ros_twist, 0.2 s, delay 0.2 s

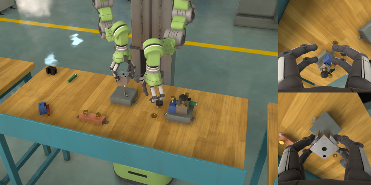R 283 -43 163, 0 0 -100, -72 70 -1, 47, tips 20 -32 146, 18 31 146, -18 34 146, -18 -36 146. L 449 169 174, 0 0 -100, -75 -66 0, 33, tips 18 25 131, 18 -25 130, -18 -25 130, -18 25 130. Base. Camera 1528 488 991, -77 -28 -57, -32 95 -2

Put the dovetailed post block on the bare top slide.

right_twist: {linear: {x: -0.002, y: 0.003, z: 0.000}, angular: {x: 0.00, y: 0.00, z: 0.00}}
right_gripper: {position: 0.032}
right_thumb: {thumb_x: 0.000, thumb_y: 0.000, thumb_z: 0.000}
right_index: {index_x: 0.000, index_y: 0.000, index_z: 0.000}
right_middle: {middle_x: 0.000, middle_y: 0.000, middle_z: 0.000}
right_ring: {ring_x: 0.000, ring_y: 0.000, ring_z: 0.000}
left_twist: {linear: {x: 0.002, y: -0.001, z: -0.001}, angular: {x: 0.00, y: 0.00, z: 0.00}}
left_gripper: {position: 0.033}
left_thumb: {thumb_x: 0.000, thumb_y: 0.000, thumb_z: 0.000}
left_index: {index_x: 0.000, index_y: 0.000, index_z: 0.000}
left_middle: {middle_x: 0.000, middle_y: 0.000, middle_z: 0.000}
left_ring: {ring_x: 0.000, ring_y: 0.000, ring_z: 0.000}
cmd_vel: {linear: {x: 0.000, y: 0.000}, angular: {z: 0.00}}
